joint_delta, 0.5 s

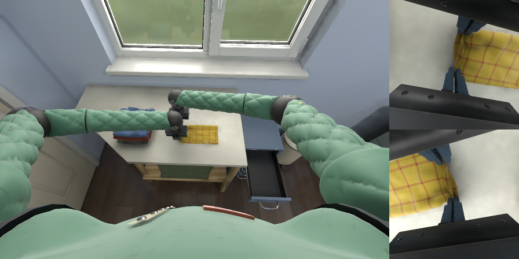R joints 57 15 -91 80 64 -80 -107, 698 85 797, -11 -4 -99, 7 100 -5, 3. L joints 55 38 -97 107 47 -69 75, 605 91 798, 11 -5 -99, -7 -100 4, 5. Torso joints 894. Base. Head 0 57. Camera 134 4 1639, 53 0 -85, 0 -100 0

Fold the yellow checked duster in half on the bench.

R504523515534509504500502 L513490502517506455512502 B500500501 E500500
